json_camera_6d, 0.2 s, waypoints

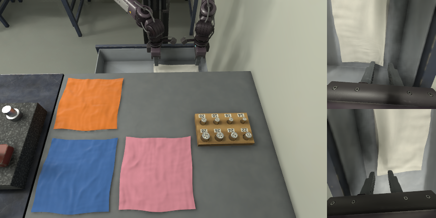R -38 -260 1076, 0 49 87, 2 87 -49, 30. L 182 -263 1079, -1 49 87, -1 -87 49, 30. Base. Camera 1626, 1 -49 -87
{"right": {"position": [-0.038, -0.260, 1.076], "rotation": [1.000, -0.012, 0.012, 0.017, 0.873, -0.487], "gripper": 0.030}, "left": {"position": [0.182, -0.263, 1.079], "rotation": [-1.000, 0.008, -0.012, -0.013, -0.872, 0.489], "gripper": 0.030}, "base": [0.000, 0.000, 0.000]}

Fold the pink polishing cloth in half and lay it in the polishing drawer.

{"right": {"position": [-0.039, -0.269, 1.061], "rotation": [1.000, -0.009, 0.018, 0.017, 0.870, -0.492], "gripper": 0.033}, "left": {"position": [0.181, -0.272, 1.063], "rotation": [-1.000, 0.011, -0.006, -0.012, -0.871, 0.491], "gripper": 0.033}, "base": [0.000, 0.000, 0.000]}
